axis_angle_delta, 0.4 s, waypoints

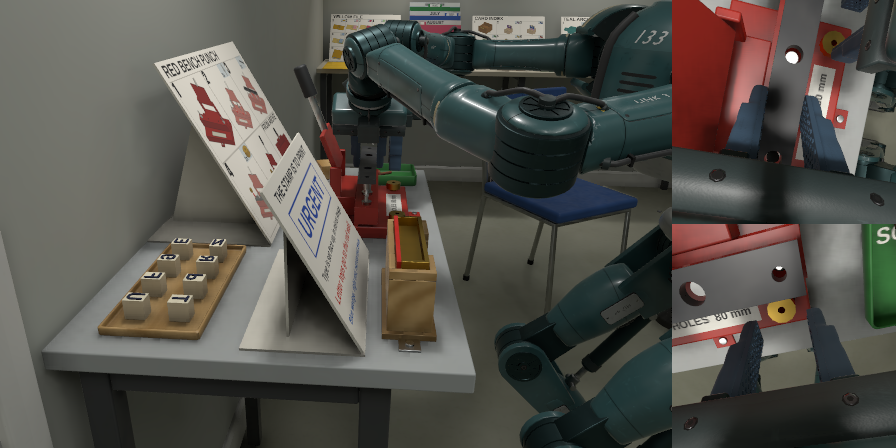R 463 -76 857, 0 0 -100, 1 -100 0, 36. L 509 6 881, 0 -50 -86, -100 -1 0, 27. Base. Camera 489 893 1126, 8 -92 -38, -100 -9 1

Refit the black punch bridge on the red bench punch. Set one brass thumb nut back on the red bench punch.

right position: 0.0 0.0 0.0
left position: 0.0 0.1 -1.0; gripper: 1.5
base: 0.0 0.0 0.0
